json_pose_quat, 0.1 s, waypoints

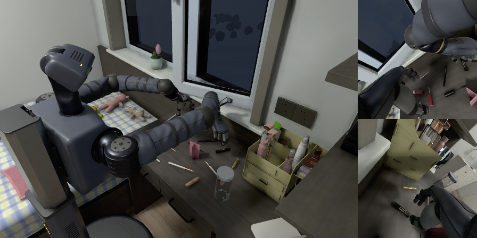R 623 -267 85, -1 0 -100, -47 -88 1, 31, tips 15 24 124, 24 70 125, 6 70 125, -10 40 66, -22 39 60. L 576 -70 192, 5 0 -100, -99 9 -5, 74, tips 15 -2 124, 23 -91 125, 6 -91 125, -10 -40 66, -21 -39 60. Base. Camera -239 -703 880, 63 52 -57, 64 -77 0
{"right": {"position": [0.623, -0.267, 0.085], "rotation": [0.002, 0.971, -0.240, -0.004], "gripper": 0.031, "thumb": [0.015, 0.024, 0.124], "index": [0.024, 0.070, 0.125], "middle": [0.006, 0.070, 0.125], "ring": [-0.010, 0.040, 0.066], "little": [-0.022, 0.039, 0.060]}, "left": {"position": [0.576, -0.070, 0.192], "rotation": [0.018, -0.676, 0.737, -0.019], "gripper": 0.074, "thumb": [0.015, -0.002, 0.124], "index": [0.023, -0.091, 0.125], "middle": [0.006, -0.091, 0.125], "ring": [-0.010, -0.040, 0.066], "little": [-0.021, -0.039, 0.060]}, "base": [0.000, 0.000, 0.000]}

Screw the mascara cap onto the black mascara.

{"right": {"position": [0.629, -0.273, 0.068], "rotation": [0.002, 0.962, -0.273, 0.001], "gripper": 0.032, "thumb": [0.015, 0.023, 0.124], "little": [-0.021, 0.039, 0.060]}, "left": {"position": [0.561, -0.101, 0.124], "rotation": [0.018, -0.675, 0.737, -0.019]}, "base": [0.000, 0.000, -0.001]}
